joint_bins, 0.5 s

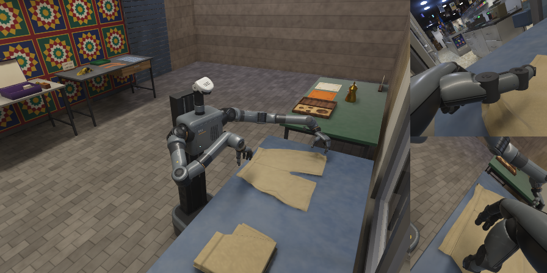R joints 56 44 -45 131 91 -76 -14, 375 53 133, 0 1 -100, -24 97 1, 63, tips 17 7 124, 27 86 125, 6 86 124, -16 86 121. L joints 20 69 0 62 98 -54 -26, 611 616 52, 26 -25 -93, -96 -1 -27, 20, tips 107 -20 80, 26 -69 125, 6 -44 75, -13 -40 67. Torso joints 548. Base. Camera 1268 -963 1071, -67 55 -49, 65 76 -5

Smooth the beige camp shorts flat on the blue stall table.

128 128 128 128 128 128 128 165 128 128 128 128 128 128 128 128 128 128 128 128 119 125 123 137 130 140 130 66 128 128 128 129 124 128 128 128 128 128 128 128 128 128 128 128
